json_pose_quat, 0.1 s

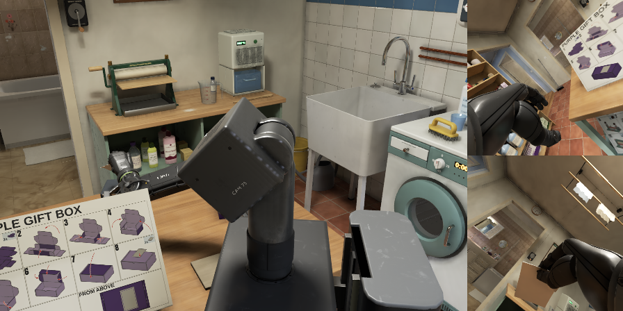R 603 -671 207, 57 -71 -41, 25 -32 91, 0, tips 13 35 104, 18 43 106, 3 45 105, -10 42 101, -24 40 91. L 504 154 193, 38 -19 -91, -81 41 -42, 48, tips 13 -9 104, 17 -70 105, 3 -70 105, -11 -71 103, -23 -72 92. Base. Camera 27 466 765, 14 -90 -41, -99 -14 -3
{"right": {"position": [0.603, -0.671, 0.207], "rotation": [0.513, 0.793, 0.277, 0.180], "gripper": 0.000, "thumb": [0.013, 0.035, 0.104], "index": [0.018, 0.043, 0.106], "middle": [0.003, 0.045, 0.105], "ring": [-0.010, 0.042, 0.101], "little": [-0.024, 0.040, 0.091]}, "left": {"position": [0.504, 0.154, 0.193], "rotation": [0.113, -0.512, 0.832, -0.183], "gripper": 0.048, "thumb": [0.013, -0.009, 0.104], "index": [0.017, -0.070, 0.105], "middle": [0.003, -0.070, 0.105], "ring": [-0.011, -0.071, 0.103], "little": [-0.023, -0.072, 0.092]}, "base": [0.000, 0.000, 0.000]}

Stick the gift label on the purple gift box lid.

{"right": {"position": [0.603, -0.670, 0.210], "rotation": [0.513, 0.792, 0.277, 0.181], "thumb": [0.014, 0.044, 0.100], "index": [0.017, 0.036, 0.103], "middle": [0.004, 0.043, 0.104]}, "left": {"thumb": [0.012, -0.009, 0.104], "ring": [-0.011, -0.070, 0.102]}}
